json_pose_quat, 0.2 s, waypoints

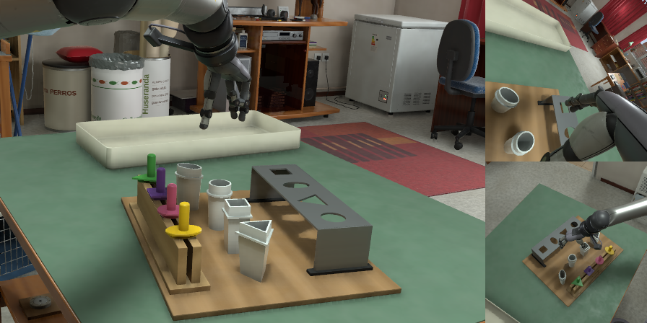R 520 -16 195, -3 0 -100, 76 65 -2, 81, tips 13 -11 103, 20 89 104, 5 90 105, -8 34 56. Base. Camera 223 -959 432, 32 90 -30, 95 -32 6
{"arm": {"position": [0.520, -0.016, 0.195], "rotation": [0.014, -0.420, -0.908, 0.005], "gripper": 0.081, "thumb": [0.013, -0.011, 0.103], "index": [0.020, 0.089, 0.104], "middle": [0.005, 0.090, 0.105], "ring": [-0.008, 0.034, 0.056]}, "base": [0.000, 0.000, 0.000]}

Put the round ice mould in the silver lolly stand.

{"arm": {"position": [0.525, -0.025, 0.194], "rotation": [0.002, -0.419, -0.908, -0.002], "thumb": [0.013, -0.010, 0.103], "index": [0.019, 0.089, 0.104]}}
